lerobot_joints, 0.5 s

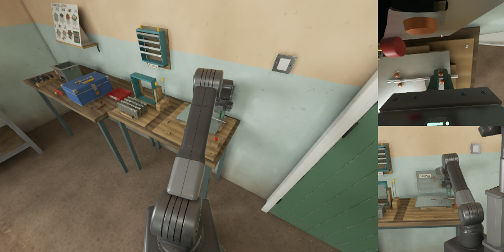R joints 23 68 42 0 70 16, 685 -333 45, 0 0 -100, -63 -78 0, 10. Torso joints 482. Base. Camera -85 -13 698, 73 -10 -68, -13 -99 0
{"j1.pos": 22.8, "j2.pos": 68.0, "j3.pos": 41.6, "j4.pos": -0.1, "j5.pos": 70.1, "j6.pos": 16.4, "grip.pos": 9, "t1.pos": 482.1, "forward.pos": 0.0, "left.pos": 0.0, "turn_left.pos": 0.0}

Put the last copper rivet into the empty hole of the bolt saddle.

{"j1.pos": 22.7, "j2.pos": 68.5, "j3.pos": 41.7, "j4.pos": -0.1, "j5.pos": 69.5, "j6.pos": 16.4, "grip.pos": 0, "t1.pos": 482.1, "forward.pos": 0.0, "left.pos": 0.0, "turn_left.pos": 0.0}
